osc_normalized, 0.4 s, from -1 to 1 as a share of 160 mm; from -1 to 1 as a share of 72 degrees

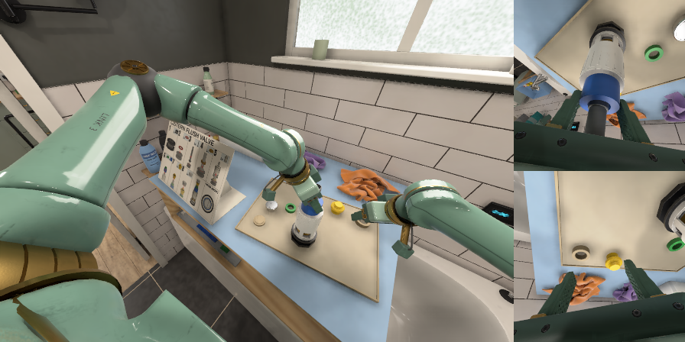R 556 -96 1015, 45 20 -87, -43 90 -2, 74. L 483 66 1075, 33 -39 -86, 75 67 -2, 54. Base. Camera 122 42 1444, 68 38 -63, 49 -87 0

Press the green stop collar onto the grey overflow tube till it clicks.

[0.000, 0.000, 0.000, 0.000, 0.000, 0.000, -0.34, 0.001, -0.002, -0.001, 0.000, 0.000, 0.000, -0.38, 0.000, 0.000, 0.000]
